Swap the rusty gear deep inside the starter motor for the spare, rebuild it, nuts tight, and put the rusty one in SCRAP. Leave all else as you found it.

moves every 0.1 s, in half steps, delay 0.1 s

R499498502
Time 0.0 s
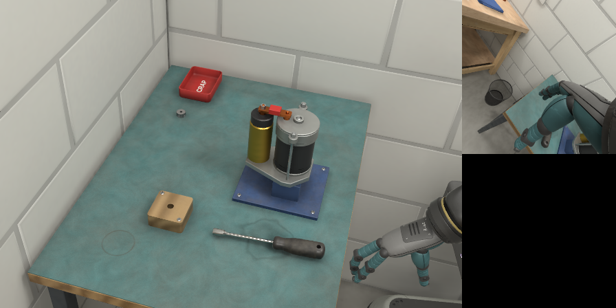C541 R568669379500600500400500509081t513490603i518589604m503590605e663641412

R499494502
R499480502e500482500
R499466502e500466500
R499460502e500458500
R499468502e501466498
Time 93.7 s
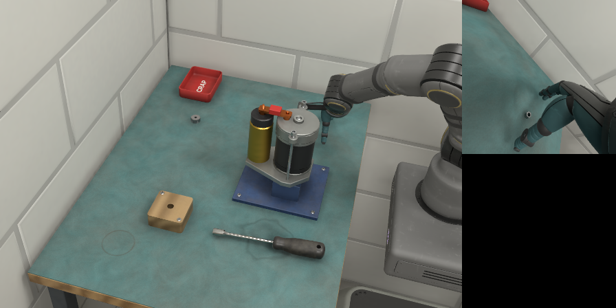C541 R572717528499600503523497597081t513490603i518589604m504589605e599624446

R493456495t500511501i500489501m500488500
R484420485t500513501i500488501m500488500
R474392473t500512500i500489500m500488500
R464374461498502499500t500511500i500489500m500488500
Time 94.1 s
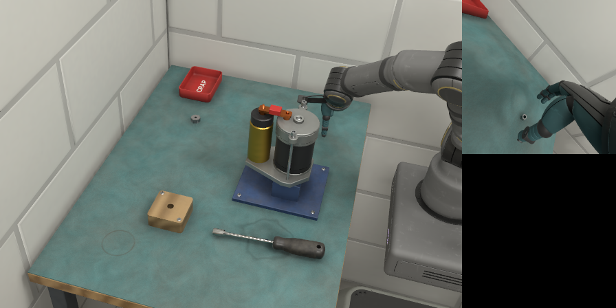C541 R571710527499600503523497597063t513501605i518577606m504577605e603622445

R457366454t500510500i500490500m500495500
R453362448t500505500i500496500m500495500
R450362445498502499500t500504500i500496500m500497500
R448364444498502499500i500498500m500498500
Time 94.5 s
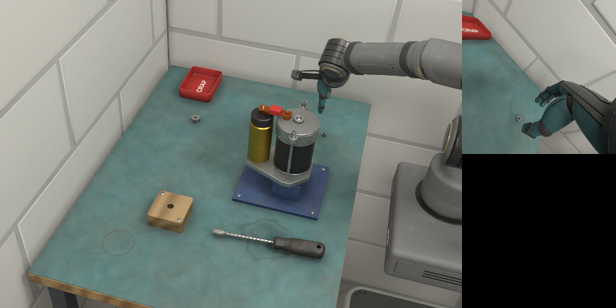C541 R564689520499600503524497597045t513511605i517568606m504568605e613619441

R448368444t500506499i500495499m500497499
R444386438498502499500t499500500i500499500m500499500
R436414431498504499500t500501500
R424444418t500499500
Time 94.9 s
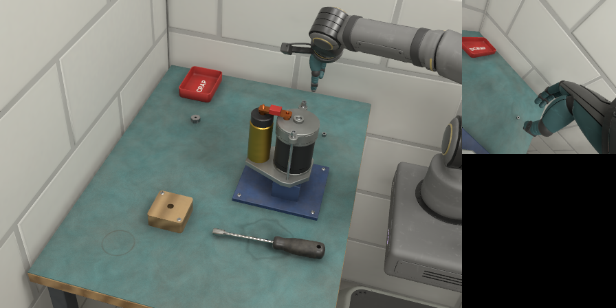C541 R556670511499600502525498597038t513514604i517564605m504565605e617619439

R412466405496504499500
R404480398496504499500
R403490395
R416504411
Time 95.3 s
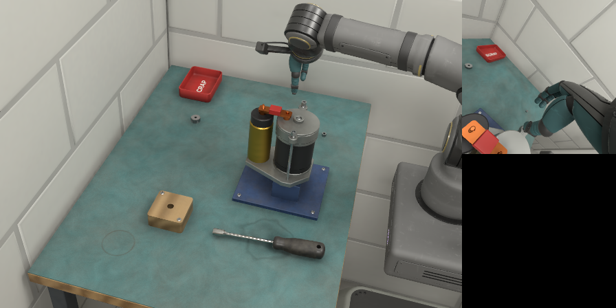C541 R543664496500600501527499596040t513513604i517565606m504566605e611622438

R439520434498502499500
R463524462
R481520482
hold
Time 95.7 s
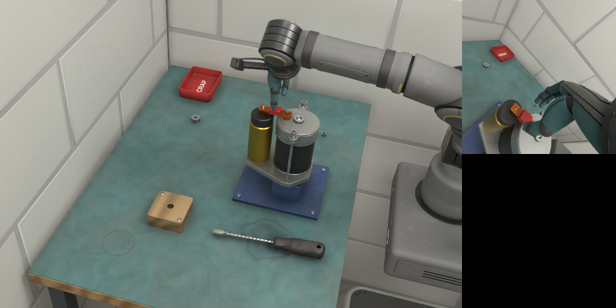C541 R533666486500600501528499596040t513513604i517565606m504566605e603627436

hold
hold
Ri500499500m500499500
R501508503t500505500i500494500m500495500
R501518503
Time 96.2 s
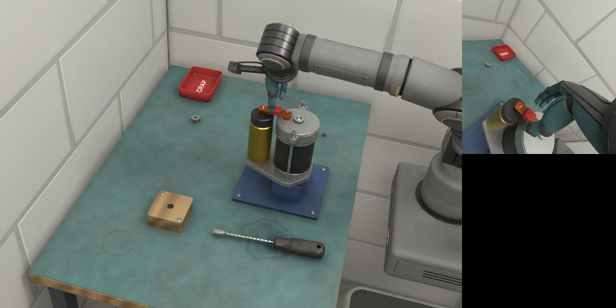C541 R532667485500600500528500596039t513513604i517565606m504565605e602627435

R501524503498502499500i500494500m500495500
R501524503t500504500i500494500m500495500
Rt500504500i500494500m500495500
R501510503i500494500m500495500
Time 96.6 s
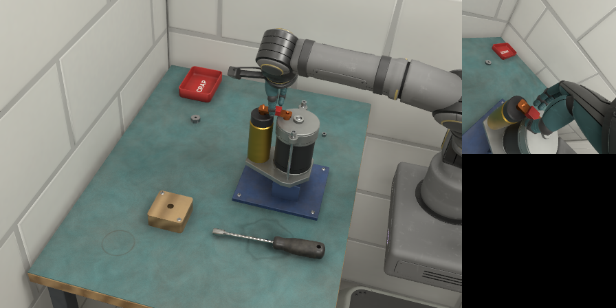C541 R533670485500600500529500596027t513519604i517557606m504559605e602628435

Rt500504500i500494500m500495500
Rt500504500i500494500m500495500
Rt500504500i500493500m500495500
Rt500504500i500499499m500494500
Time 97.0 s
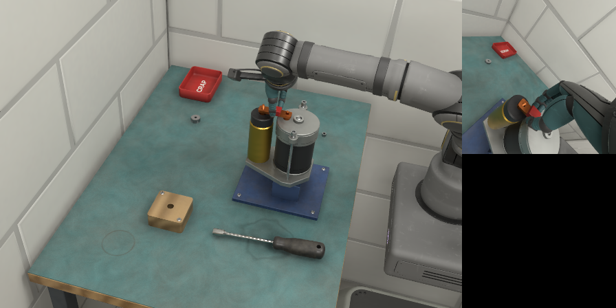C541 R533671485500600500529500596017t513522604i518552606m504553606e602628434

Rt500501500i500496499m500499500
Rt500506499i500493498m500498499
Rt501511497i500489497m500497498
Rt501514496i499488496m500495498
Rm500496498
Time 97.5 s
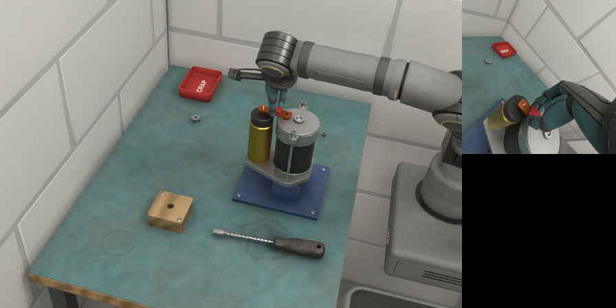C541 R533671485500600500529500596015t513524605i518550606m504551606e602628434

hold
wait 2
Re507488511
Re512474530
Re516464549
